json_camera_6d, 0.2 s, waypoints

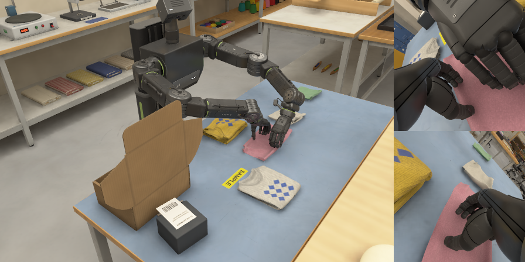R 270 17 1535, 3 84 55, 64 -44 63, 43, tips 13 11 104, 17 67 105, 3 68 105, -10 68 102, -23 70 92. L 341 45 1485, 4 83 55, 64 -45 63, 44, tips 13 -11 104, 18 -67 105, 4 -68 105, -11 -68 102, -23 -69 92. Base. Camera 882, -4 -84 -55
{"right": {"position": [0.270, 0.017, 1.535], "rotation": [-0.768, -0.329, 0.550, 0.640, -0.437, 0.632], "gripper": 0.043, "thumb": [0.013, 0.011, 0.104], "index": [0.017, 0.067, 0.105], "middle": [0.003, 0.068, 0.105], "ring": [-0.010, 0.068, 0.102], "little": [-0.023, 0.070, 0.092]}, "left": {"position": [0.341, 0.045, 1.485], "rotation": [-0.767, -0.327, 0.552, 0.640, -0.445, 0.626], "gripper": 0.044, "thumb": [0.013, -0.011, 0.104], "index": [0.018, -0.067, 0.105], "middle": [0.004, -0.068, 0.105], "ring": [-0.011, -0.068, 0.102], "little": [-0.023, -0.069, 0.092]}, "base": [0.000, 0.000, 0.000]}

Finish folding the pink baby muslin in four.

{"right": {"position": [0.271, 0.023, 1.539], "rotation": [-0.768, -0.329, 0.550, 0.640, -0.438, 0.632], "gripper": 0.043, "thumb": [0.013, 0.011, 0.104], "index": [0.017, 0.067, 0.105], "middle": [0.003, 0.067, 0.105], "ring": [-0.010, 0.068, 0.102], "little": [-0.023, 0.070, 0.091]}, "left": {"position": [0.341, 0.052, 1.489], "rotation": [-0.767, -0.327, 0.552, 0.640, -0.445, 0.626], "gripper": 0.044, "thumb": [0.013, -0.011, 0.104], "index": [0.018, -0.067, 0.105], "middle": [0.004, -0.068, 0.105], "ring": [-0.011, -0.068, 0.102], "little": [-0.023, -0.070, 0.092]}, "base": [0.000, -0.001, 0.000]}
